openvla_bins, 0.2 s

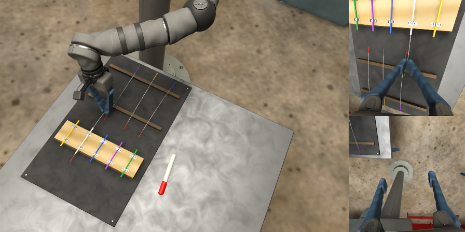R -336 -454 1047, -9 46 88, -96 -26 3, 124. L -224 -25 1080, 7 63 77, -87 -34 36, 0. Camera 982, 10 -46 -88

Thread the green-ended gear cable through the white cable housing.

128 128 128 128 128 128 255 126 130 125 142 117 131 0
